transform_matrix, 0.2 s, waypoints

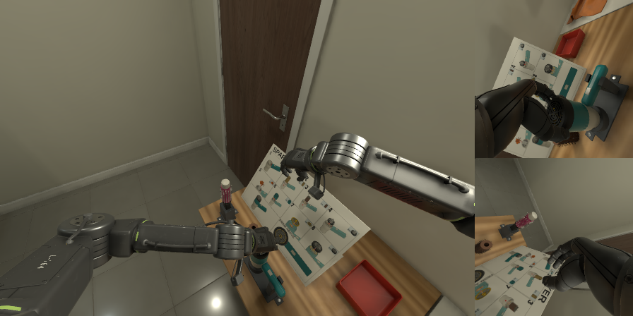R 501 -160 341, 24 -22 -95, 68 73 0, 22, tips 12 22 105, 20 57 106, 5 56 105, -8 34 55, -18 33 50. L 367 -70 158, 26 4 -96, -18 98 0, 54, tips 11 -5 104, 20 -71 105, 5 -72 105, -8 -36 47, -18 -35 42. Base. Camera 136 -1 760, 72 1 -69, 1 -100 0
right matrix: -0.690 0.684 0.238 0.501 0.648 0.730 -0.218 -0.160 -0.322 0.004 -0.947 0.341; gripper: 0.022; thumb: 0.012 0.022 0.105; index: 0.020 0.057 0.106; middle: 0.005 0.056 0.105; ring: -0.008 0.034 0.055; little: -0.018 0.033 0.050
left matrix: -0.948 -0.179 0.263 0.367 -0.173 0.984 0.044 -0.070 -0.267 -0.004 -0.964 0.158; gripper: 0.054; thumb: 0.011 -0.005 0.104; index: 0.020 -0.071 0.105; middle: 0.005 -0.072 0.105; ring: -0.008 -0.036 0.047; little: -0.018 -0.035 0.042
base: 0.000 0.000 0.000

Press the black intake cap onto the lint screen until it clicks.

right matrix: -0.697 0.678 0.234 0.501 0.643 0.735 -0.215 -0.160 -0.317 0.001 -0.948 0.341; thumb: 0.012 0.021 0.105
left matrix: -0.950 -0.175 0.259 0.367 -0.168 0.985 0.048 -0.070 -0.264 0.002 -0.965 0.156; gripper: 0.056; thumb: 0.011 -0.004 0.104; index: 0.020 -0.073 0.105; middle: 0.005 -0.074 0.105; ring: -0.009 -0.036 0.047; little: -0.018 -0.034 0.043
base: 0.000 0.000 0.001
